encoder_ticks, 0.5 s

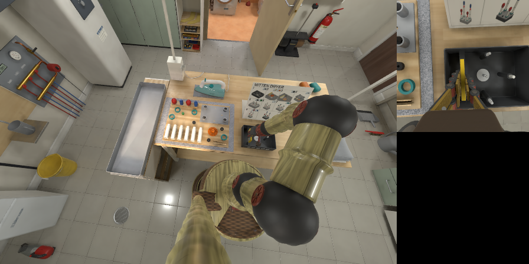R joints 28 -10 79 92 41 7 -64, 418 -175 70, 24 -3 -97, -7 -100 2, 9. Torso joints 410. Base. Camera 33 194 991, 38 2 -92, 6 -100 0
2362,1936,2943,3097,2514,2133,1321,9,410,0,0,2048

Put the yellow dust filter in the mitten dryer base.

2361,1917,2972,3084,2525,2127,1310,0,410,0,0,2048
